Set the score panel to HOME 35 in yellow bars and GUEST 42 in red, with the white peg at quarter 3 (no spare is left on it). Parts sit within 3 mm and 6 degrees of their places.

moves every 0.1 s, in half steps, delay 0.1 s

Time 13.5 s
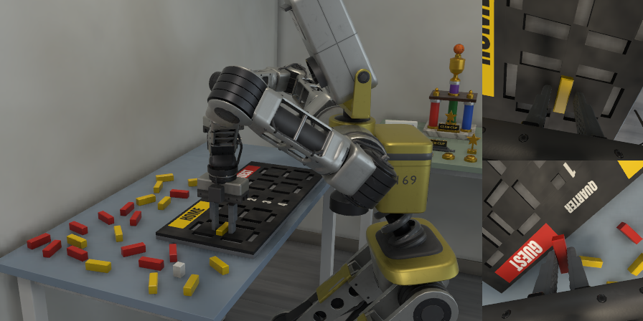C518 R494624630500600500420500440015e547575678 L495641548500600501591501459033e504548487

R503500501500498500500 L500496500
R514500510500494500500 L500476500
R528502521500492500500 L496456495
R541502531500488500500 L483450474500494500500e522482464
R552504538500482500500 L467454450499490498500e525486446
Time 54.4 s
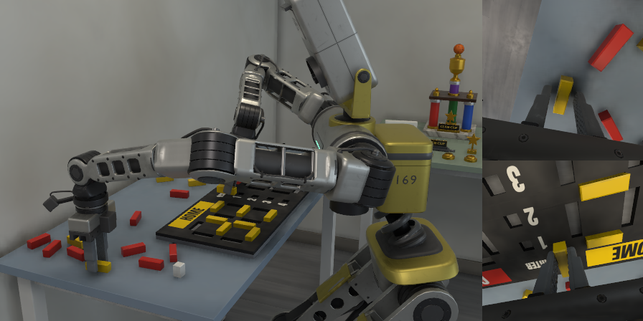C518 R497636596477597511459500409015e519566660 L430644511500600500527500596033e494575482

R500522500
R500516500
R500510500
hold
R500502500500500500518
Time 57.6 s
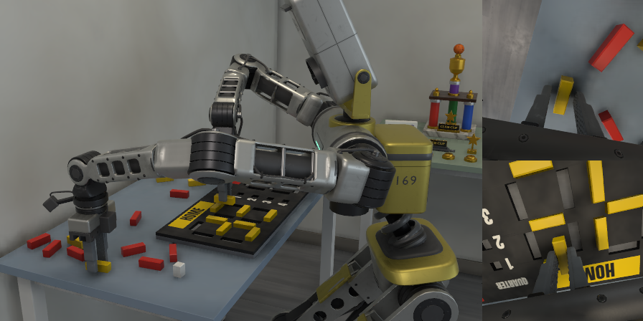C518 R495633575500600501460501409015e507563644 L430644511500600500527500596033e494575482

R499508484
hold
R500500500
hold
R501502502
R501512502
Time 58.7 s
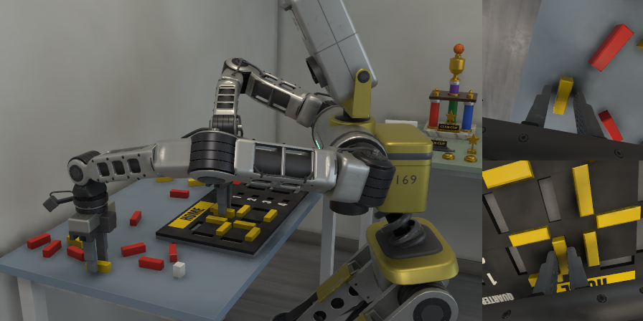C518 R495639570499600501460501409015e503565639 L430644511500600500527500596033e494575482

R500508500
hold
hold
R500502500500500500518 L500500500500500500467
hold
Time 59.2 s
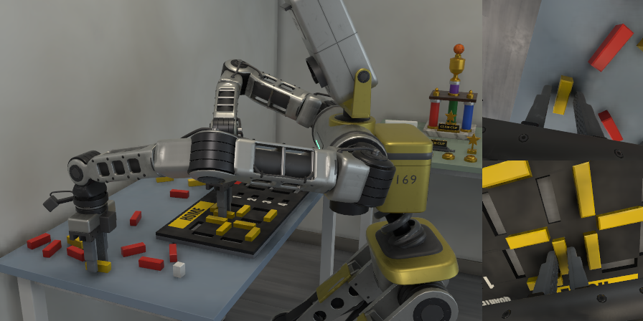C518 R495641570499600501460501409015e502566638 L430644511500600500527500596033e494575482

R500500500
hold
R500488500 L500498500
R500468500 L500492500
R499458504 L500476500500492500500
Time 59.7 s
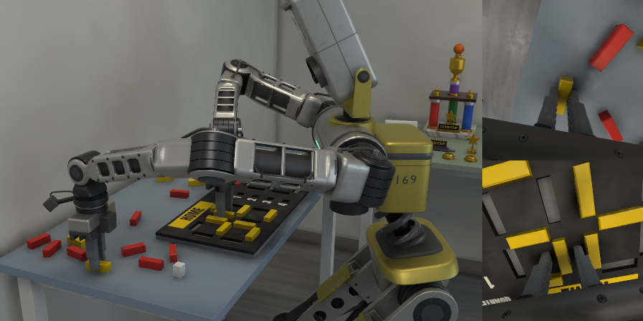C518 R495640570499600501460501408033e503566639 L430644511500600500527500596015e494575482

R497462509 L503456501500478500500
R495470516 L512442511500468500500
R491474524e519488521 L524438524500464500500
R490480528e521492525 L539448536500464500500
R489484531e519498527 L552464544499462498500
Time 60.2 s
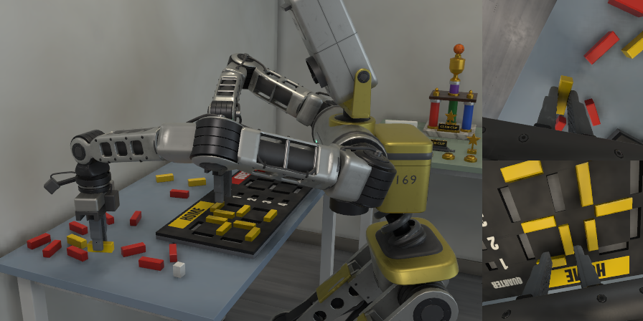C518 R494631573499600501460501409033e507562643 L431634513500600500509500600015e496567481

R488486533 L558480551499462498500
R488488535 L559490553500462500500e511476494
R488492535 L559494555500462500500
R486494536 L559498555500462500500
R487494538499500498500 L560500556499462498500
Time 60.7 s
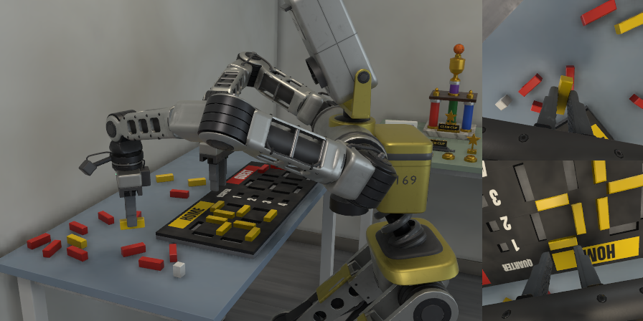C518 R491627582499600501460500409033e512563651 L446627526500600500473500596015e500558480

R488494535 L559500555499460498500
R488496535500500500500 L559500555502460499500
R486494536 L561500554502462499500
R486494536 L561502554500462500500
R488494535 L559506555500462500500
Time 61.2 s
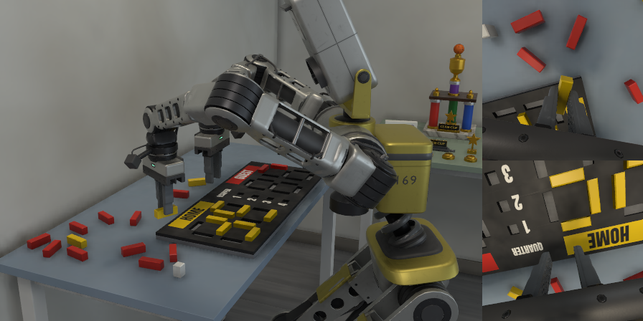C518 R487626593500600500460500408033e517565658 L464626543500600501438500578015e503550486

R488496533 L553516548500462500500
R489496531e517500515 L542526539499462498500
R491496526 L530532528499462498500
R495496516 L516528516500464500500
R497500509500500500500 L506520505500474500500
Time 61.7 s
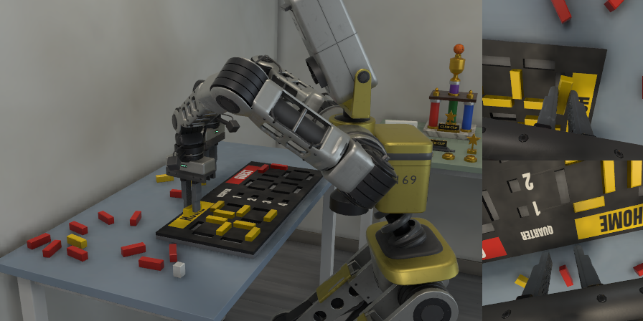C518 R484624601500600500460500408033e522567663 L477632555500600500414501551015e505546497

hold
L500502500
hold
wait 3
L502498499
hold
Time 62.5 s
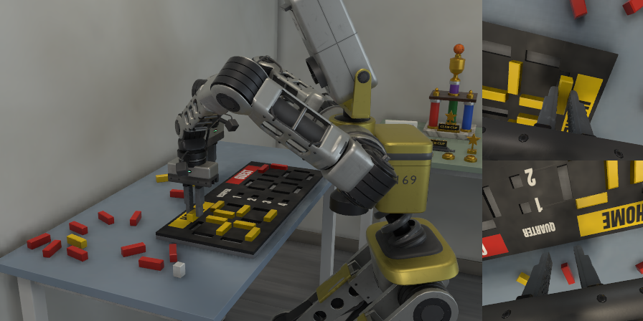C518 R483624603500600500460500408033e522567663 L478634556500600500409501541015e505546499

hold
hold
L502516499501498502500
L502530499501498504500
L502528499
L500518500
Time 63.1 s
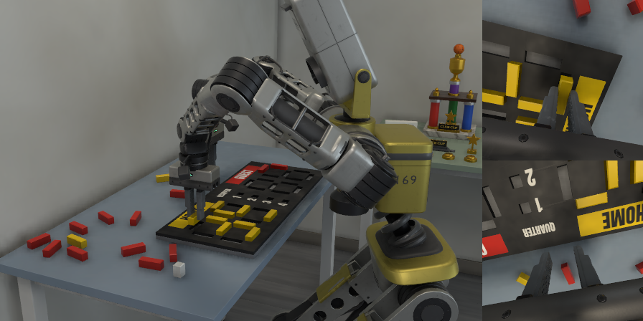C518 R484624603500600500460500408033e522567663 L478637556499600500408499540015e505546499

L500514500
L500512500
L500508500
hold
hold
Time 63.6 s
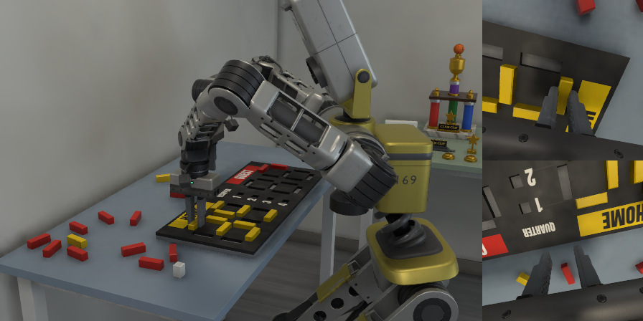C518 R483624603500600500460500408033e522567663 L478641556499600500408499540015e504548500

L500500500500500500518
hold
hold
hold
R497500499500502500500 L500496500
R487500492500512500500 L500478500
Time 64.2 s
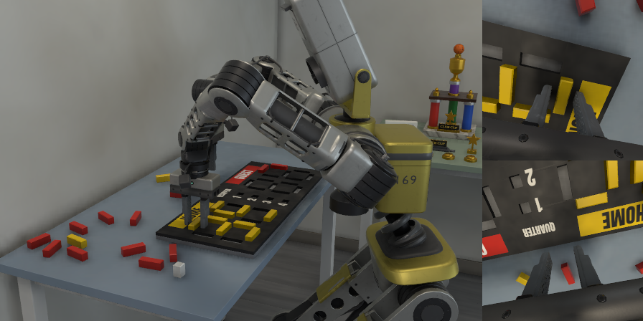C518 R484624603500600500460500408033e522567663 L478641556499600500408499540033e504548500

R476502483500522500500 L499460496
R463504476500532500500 L498454482
R453506471500536500500 L497458465
R447506466500538500500 L494468447500502500500
R444506463500538500500 L492480435
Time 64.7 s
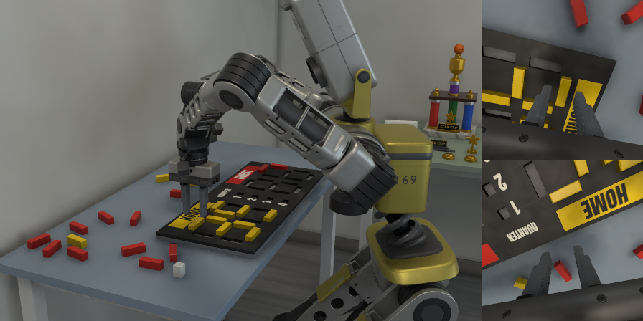C518 R476625598500600500440500420033e516566657 L478632552499600500408499540033e507543494

R444508461500538500500e463492449 L493490431499502498500
R444506463501538502500 L492494429499502498500e507510431
R444504463501538502500 L492498429500502500500e505520423
R444506461498536501500 L494500428500502500500e505526425
R444508463498536501500 L492500429499502498500e509528428
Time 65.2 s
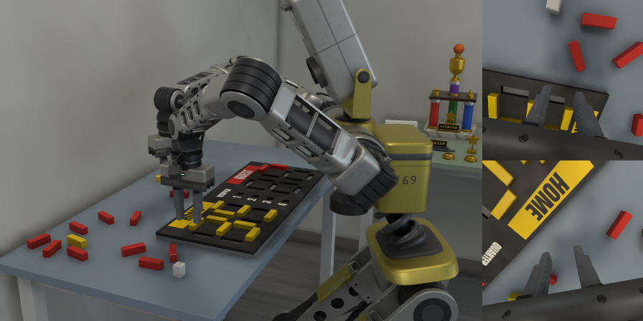C518 R460627587500600501415501447033e505564642 L476629533499600501409499542033e510544476

R444508463501538502500 L493502431499502498500e511534429
R444510463501538502500 L493504431e514536433
R445514465500538500500 L493506431498502501500e517538436
R452518469500538500500 L493510439498504501500e517534446
R461522475501536502500 L494516449e514530458
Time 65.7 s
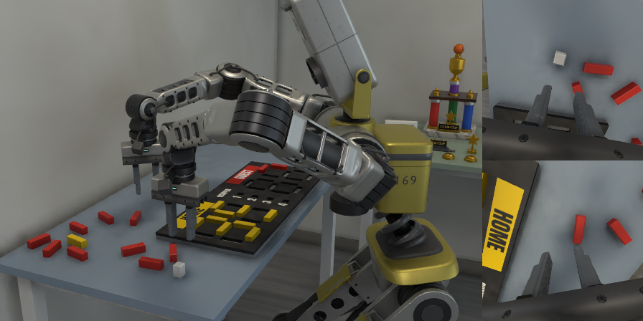C518 R445629577501600500402501481033e497568625 L474629513500600501410500543033e514554457

R474522485501532502500 L497518465e505528471
R487520494500528500500 L496518482e499522484
R495510497498516501500 L498510494500502500500
hold
L500500500500500500500
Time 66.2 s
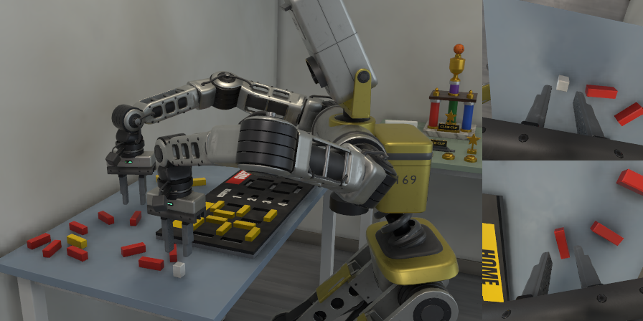C518 R439634573500600500400500508033e494571617 L473634505500600500411500545033e516560450

hold
R501502502 L500504500
R501518502501502502500 L500520500
R500534500 L500536500
R500540500 L500538500
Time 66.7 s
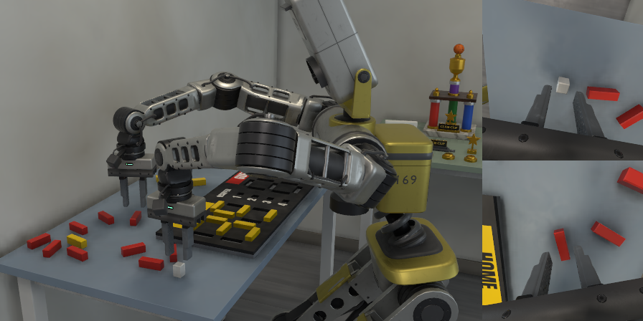C518 R439636573500600500400500508033e494572618 L473635505500600500411500545033e515561450

R500534500 L500534500
R502524499 L500526500
R500516500 L500516500
L500506500
L500502500
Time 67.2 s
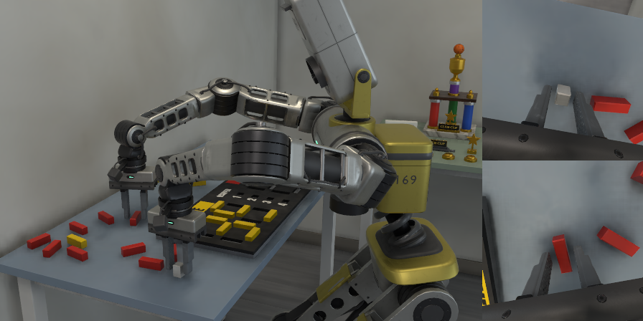C518 R439644573500600500400500509033e494576618 L473644505500600500411500545033e513564450

hold
R500500500
R500500500502500499467 L500500500500500500467
hold
R500500500500500500500
hold
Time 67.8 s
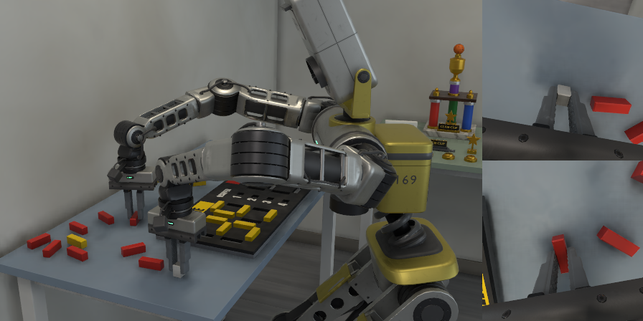C518 R439644573500600501400500509015e494576618 L473644505500600500411500545017e513564450

hold
R500494500 L500494500
R500482500 L501482502500502500500
R503458503 L501458504500508500500
R511436509500498500500 L506440511500518500500
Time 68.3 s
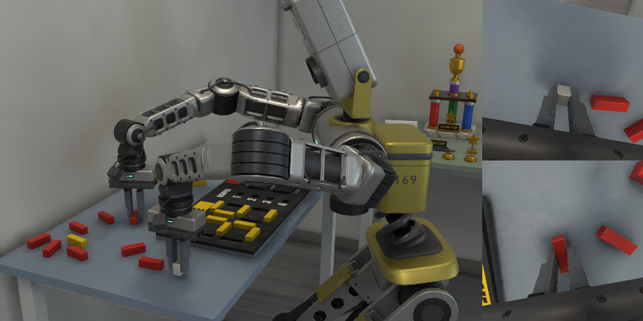C518 R439643573500600500400500509015e494575618 L473643505500600500411500545017e513564450

R532432528 L515436535500526500500
R552444546500498500500 L525444559500532500500
R565464559 L532462576498536501500e483470545
R572480563499498498500 L537480583500536500500e476474556
R576492566 L538492587500536500500
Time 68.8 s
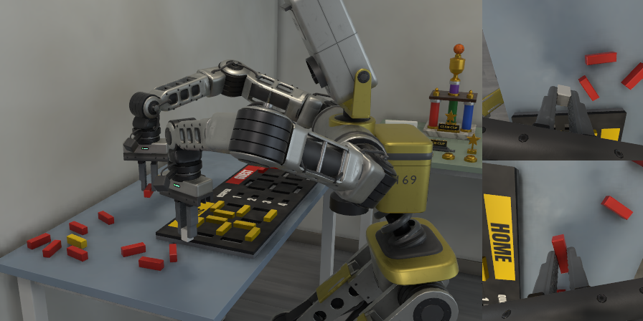C518 R449627582499600500400499507015e501565633 L478627517499600500426500567017e513557456

R576498568501498497500e555488581 L539498588502536499500
R577502570501496497500e560494577 L539500590502534499500
R576502568e564502576 L537500589502534499500
R576502568499498498500e568510575 L539500588500536500500
R576502568e573516571 L538500587500536500500
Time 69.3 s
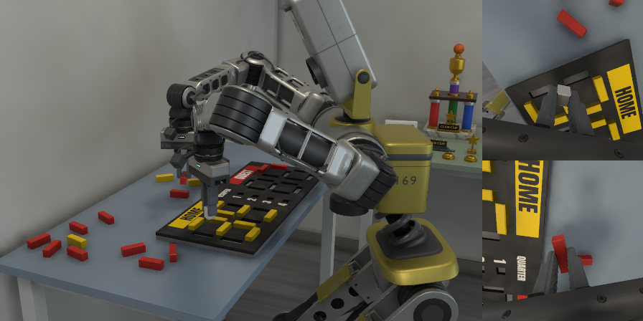C518 R468626599499600500400499505015e516562655 L488626539500600500449500586017e505553474

R576502568502498499500 L538500587502534499500
R574504567502496499500 L536502587502534499500
R567508558 L534508580500536500500
R556514551499498498500 L529514566500534500500
R538518534 L518518543502528499500
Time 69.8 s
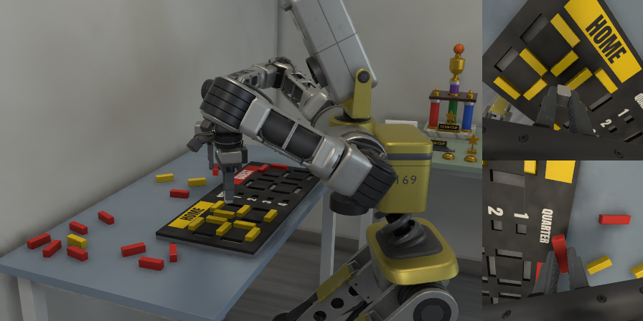C518 R490627619499600500400499502015e537570673 L499627565500600500485500599017e500554496

R521520519 L510520524502522499500
R509514508
L501504502
L500500500500500500500
hold
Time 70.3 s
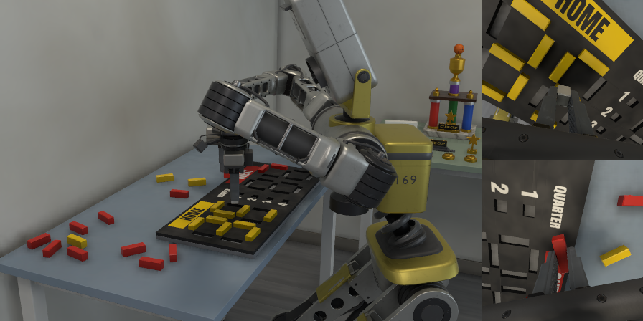C518 R496631624500600500400500502015e544576677 L502631572500600500501500600017e499557502

B500500499
B498500491
B496500477
B493500461
R503500501 B491500448
L501500502 B489501438
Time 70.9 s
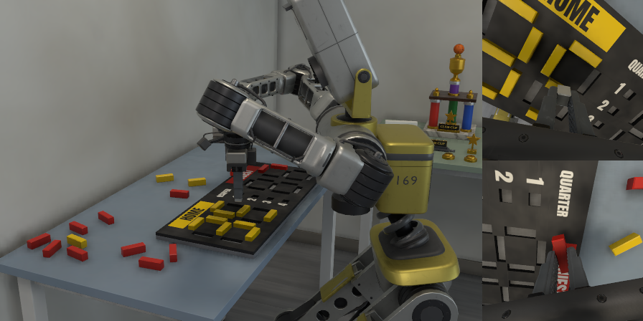C518 R500631628500600500400500506015e554576679 L504631575500600500506500600017e497557508

B489501433
B489501433
B489501438
B491500447
B493500459
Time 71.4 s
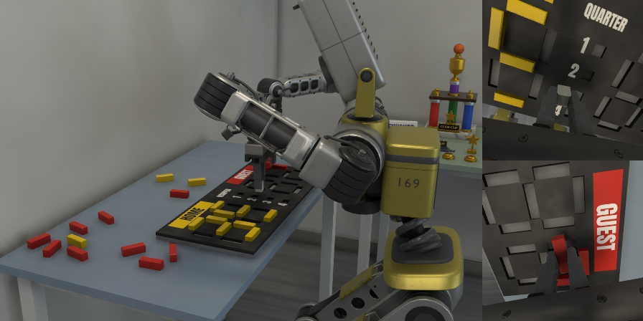C518 R527631644500600500405500530015e592576680 L517631592500600500529500596017e495557528

R498500501 B496500473
L499500498 B498500489
R497500499 L497500499
L497500499
hold
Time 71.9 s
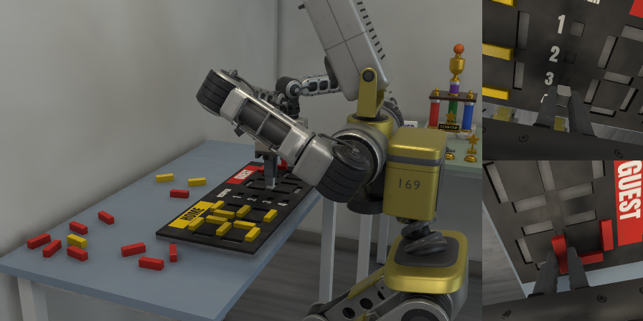C518 R540631649500600500409500541015e606576679 L525631598500600500540500592017e495557535

hold
R501512502 L501512502
R501524504 L501526504
R503532503 L503532503
R503534503502500499500 L503532503
